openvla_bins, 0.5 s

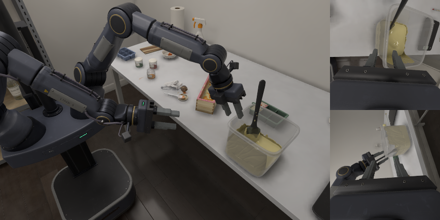R 30 34 648, 99 12 8, -14 72 67, 50. L 248 12 701, 45 75 49, 58 17 -80, 40. Camera 654, -3 -75 -66

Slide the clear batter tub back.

128 128 128 128 128 128 116 133 140 134 128 127 128 92
